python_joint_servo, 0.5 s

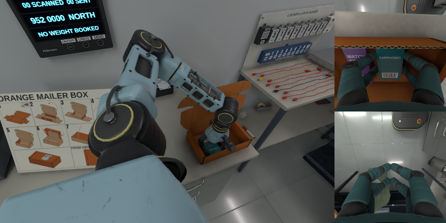R joints 74 64 -77 117 83 -92 -38, 423 -247 1042, 0 0 -100, -1 100 0, 0, tips 19 -5 130, 19 8 131, -19 7 131, -19 -6 130. L joints 108 77 -140 114 77 -61 42, 375 369 914, 0 5 -100, -100 -4 0, 49, tips 19 32 131, 19 -33 131, -19 -33 131, -19 32 131. Torso joints 801. Base. Head 71 46. Camera 79 77 1503, 23 66 -72, 95 -33 0
right.servo_j([1.290, 1.114, -1.340, 2.039, 1.452, -1.605, -0.669])
right.gripper.move(0.000)
right.move_thumb(0.019, -0.005, 0.130)
right.move_index(0.019, 0.008, 0.131)
right.move_middle(-0.019, 0.007, 0.131)
right.move_ring(-0.019, -0.006, 0.130)
left.servo_j([1.893, 1.336, -2.443, 1.997, 1.352, -1.063, 0.734])
left.gripper.move(0.049)
left.move_thumb(0.019, 0.032, 0.131)
left.move_index(0.019, -0.033, 0.131)
left.move_middle(-0.019, -0.033, 0.131)
left.move_ring(-0.019, 0.032, 0.131)
torso.move(0.801)
base.move(0.000, 0.000, 0.000)
head.move(1.239, 0.798)

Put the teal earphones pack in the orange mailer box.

right.servo_j([1.286, 1.113, -1.340, 2.039, 1.449, -1.603, -0.669])
right.move_thumb(0.019, -0.004, 0.130)
right.move_index(0.019, 0.004, 0.129)
right.move_middle(-0.019, 0.003, 0.129)
right.move_ring(-0.019, -0.004, 0.129)
left.servo_j([1.936, 1.321, -2.499, 1.993, 1.363, -1.044, 0.737])
left.gripper.move(0.057)
left.move_thumb(0.019, 0.036, 0.131)
left.move_index(0.019, -0.037, 0.131)
left.move_middle(-0.019, -0.037, 0.131)
left.move_ring(-0.019, 0.036, 0.131)
torso.move(0.803)
